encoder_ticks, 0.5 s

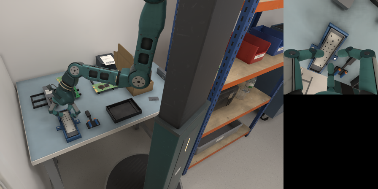R joints -35 -2 98 27 -63 137, 338 240 866, 1 3 -100, -30 -95 -3, 40, tips 0 -28 137, 25 14 137, -24 14 137. Torso joints 812. Base. Camera -324 528 1555, 48 -61 -64, -75 -66 7
1648,2026,3158,2355,1331,3610,40,0,-28,137,25,14,137,-24,14,137,812,0,0,2048

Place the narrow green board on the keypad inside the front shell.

1860,2123,3091,2439,1192,3435,28,0,-22,136,19,11,136,-19,11,136,812,0,0,2048
